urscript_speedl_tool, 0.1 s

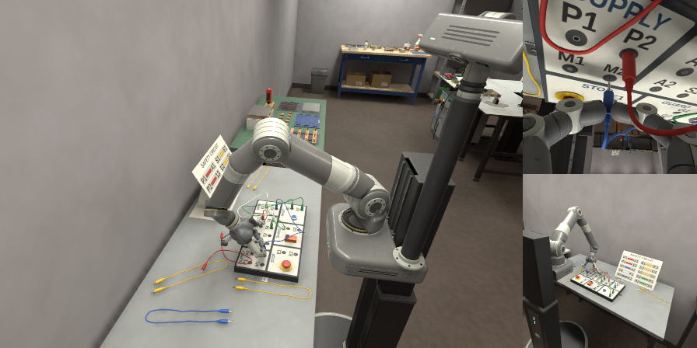R 31 913 939, 64 77 8, -14 1 99, 4, tips 0 -16 159, 30 126 156, 0 11 161, -30 126 155. Base. Camera 1844, 1 51 86, 100 -2 0

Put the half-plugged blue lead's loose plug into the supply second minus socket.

speedl(in_tool([0.019, -0.001, 0.019, 0.00, 0.00, 0.00]), a=5)
rq_move(255)
set_thumb([0.000, 0.000, 0.000])
set_index([0.000, 0.000, 0.000])
set_middle([0.000, 0.000, 0.000])
set_ring([0.000, 0.000, 0.000])
set_base([0.000, 0.000, 0.00])
